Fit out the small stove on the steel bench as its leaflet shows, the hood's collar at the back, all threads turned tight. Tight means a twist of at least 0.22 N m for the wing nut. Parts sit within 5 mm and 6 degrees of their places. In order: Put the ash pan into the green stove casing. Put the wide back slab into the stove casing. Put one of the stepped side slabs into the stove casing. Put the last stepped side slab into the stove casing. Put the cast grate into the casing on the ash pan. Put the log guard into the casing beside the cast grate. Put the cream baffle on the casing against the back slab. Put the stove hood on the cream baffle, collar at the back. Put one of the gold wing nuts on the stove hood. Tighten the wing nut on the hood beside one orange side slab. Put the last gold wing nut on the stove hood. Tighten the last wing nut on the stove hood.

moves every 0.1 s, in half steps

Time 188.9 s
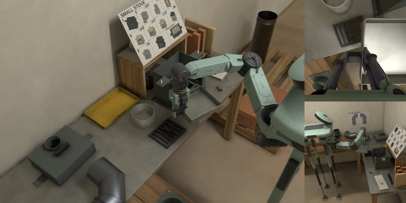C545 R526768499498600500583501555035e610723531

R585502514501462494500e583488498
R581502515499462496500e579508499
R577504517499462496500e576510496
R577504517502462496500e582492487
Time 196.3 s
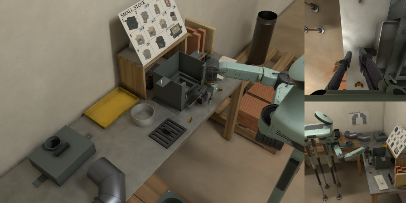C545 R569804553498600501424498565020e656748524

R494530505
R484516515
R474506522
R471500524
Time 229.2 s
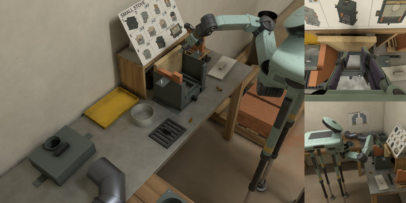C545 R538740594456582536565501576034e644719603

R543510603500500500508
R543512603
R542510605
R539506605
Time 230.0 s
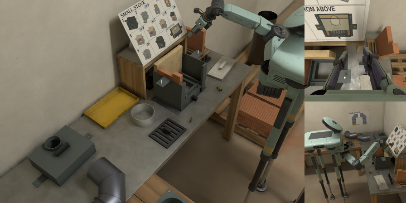C545 R554741638457583536565500576042e661730602

R532500608e500518503
R531510604
R532520605
R533534602
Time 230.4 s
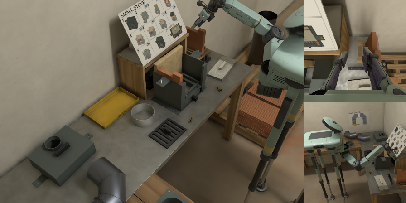C545 R561743660457583536565501576042e660733603

R532542595
R529548588502500499500
R524548574
R517538550
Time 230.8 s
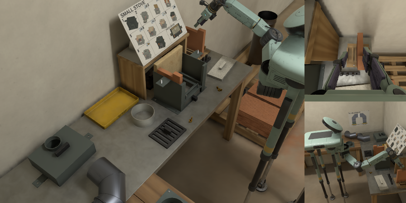C545 R568753679457583536564500576042e658738604

R510524530
R502512513
hold
hold
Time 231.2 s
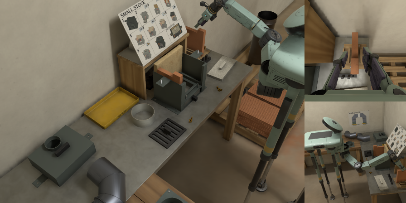C545 R569756683457583536565500576042e657739604

hold
hold
hold
R500508500
R498520501500502500500
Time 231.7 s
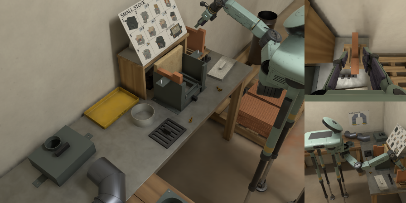C545 R569757683457583537565500576042e658740604

R495534504
R492540503
R492542503
R495536504
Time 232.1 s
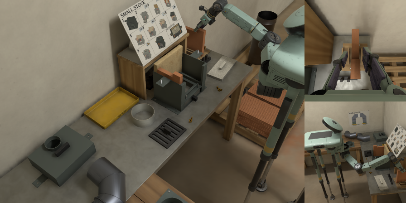C545 R568765683458583537565500576042e658744604

R495528504
R495524504
hold
R500504500
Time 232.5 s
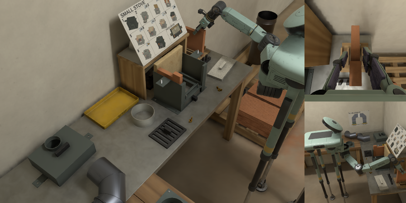C545 R567770684458583537565500576042e657746604

hold
R500500500500500500474
hold
hold
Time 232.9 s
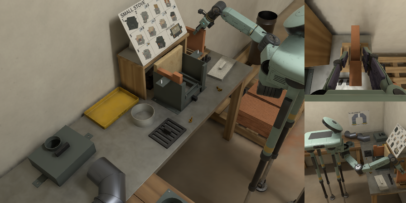C545 R567770684458583537565500576037e657746604

hold
hold
hold
hold
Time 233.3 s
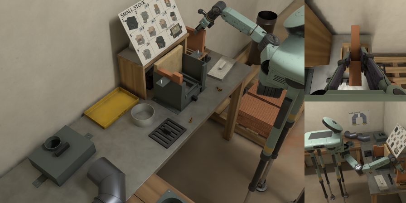C545 R567770684458583537565500576025e657746604

hold
hold
hold
R500488500
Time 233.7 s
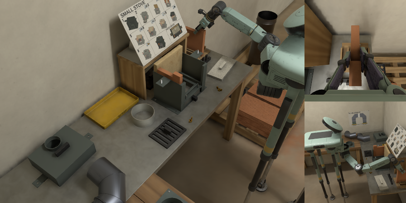C545 R567770684458583537565500576025e657746604

R500474500
R500448500
R500428500
R503426498
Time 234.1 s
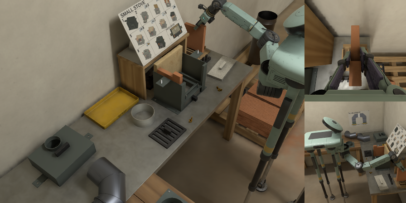C545 R567760684458583536565500576025e655741605

R506440495
R519454486
R533460474
R545458463
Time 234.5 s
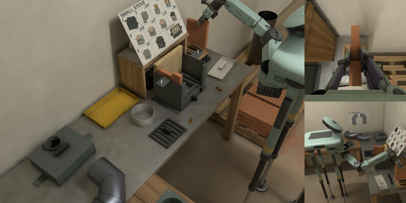C545 R572751680458583537565500576025e659736603

R546454461
R536462468e532498489
R523476481e520504493
R510490490e512502496
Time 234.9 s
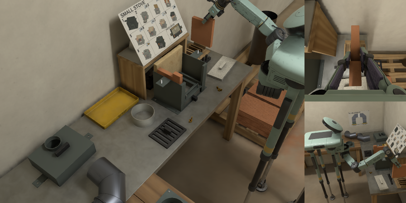C545 R578745675458583537565500576025e666736601

hold
hold
hold
hold
hold
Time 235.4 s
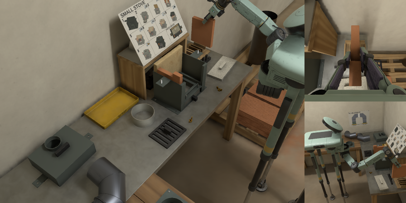C545 R578745675458583536565500576025e666735601

R502492499
R502490499
hold
hold
